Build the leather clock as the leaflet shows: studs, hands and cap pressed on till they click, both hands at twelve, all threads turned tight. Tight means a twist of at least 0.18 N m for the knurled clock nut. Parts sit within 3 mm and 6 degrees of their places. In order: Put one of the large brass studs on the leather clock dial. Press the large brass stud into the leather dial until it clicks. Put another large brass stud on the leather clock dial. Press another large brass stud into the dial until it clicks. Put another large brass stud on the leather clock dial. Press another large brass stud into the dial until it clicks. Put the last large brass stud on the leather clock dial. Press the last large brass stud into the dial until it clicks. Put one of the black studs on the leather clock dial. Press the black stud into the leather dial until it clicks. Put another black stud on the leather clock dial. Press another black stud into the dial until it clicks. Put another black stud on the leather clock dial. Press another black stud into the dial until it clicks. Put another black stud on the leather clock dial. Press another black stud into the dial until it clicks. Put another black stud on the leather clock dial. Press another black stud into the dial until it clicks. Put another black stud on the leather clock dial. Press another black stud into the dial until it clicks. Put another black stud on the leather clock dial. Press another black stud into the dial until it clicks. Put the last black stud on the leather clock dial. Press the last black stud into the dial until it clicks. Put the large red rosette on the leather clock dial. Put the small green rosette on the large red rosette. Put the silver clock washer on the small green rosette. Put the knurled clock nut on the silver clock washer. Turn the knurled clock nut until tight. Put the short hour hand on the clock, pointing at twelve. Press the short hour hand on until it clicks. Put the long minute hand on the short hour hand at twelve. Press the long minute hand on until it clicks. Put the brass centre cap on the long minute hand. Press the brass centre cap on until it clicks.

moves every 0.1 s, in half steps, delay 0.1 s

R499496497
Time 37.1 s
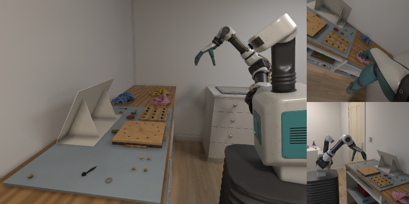C517 R587518541500600500404500528096t515488623i521606624m504606625r487607622l472604602e655522497

Rm500498500
Ri498500500m500481499r500489501l500498501
Ri496500500m500456485r500458494l502476507
Ri495500500m502444462r502436467l506446496
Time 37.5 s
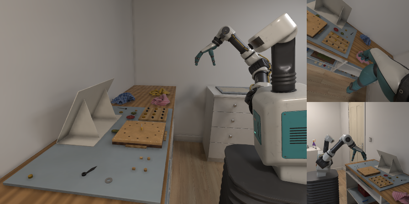C517 R587518541500600500404500528096t515488623i520606624m504595625r487600622l472603603e655522497

Rm502457456r503448447l507438468
Ri498500500m502481468r502475456l504461454
Rl502488462
Rm500499494
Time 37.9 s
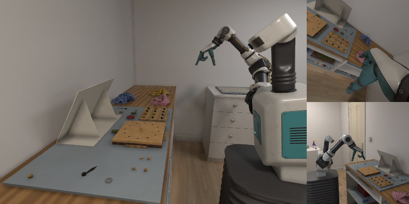C517 R587518541500600500404500528071t515488623i516604624m506544580r490540572l478538570e655522497

Rm500500495r500501495l501500494
R502492497l500500498
R503484495e501492503
R505470496e503480502
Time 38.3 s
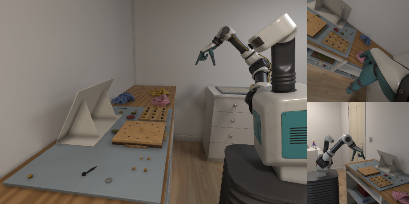C517 R587517541500600500404500528072t515488623i516605624m506544575r490540567l479539560e655521496

R505458496502500501500e506464502
R504448498e509444494
R501440496e509428487
R499440497e510428490
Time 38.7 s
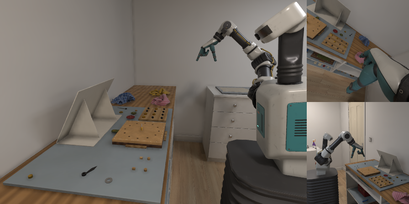C517 R588509541500600500404499528072t515488623i516605624m506544574r490540567l478539560e657514495

R499444497e506436495
R498450499e506446499
R498446499e505442496
R498448499e504444498
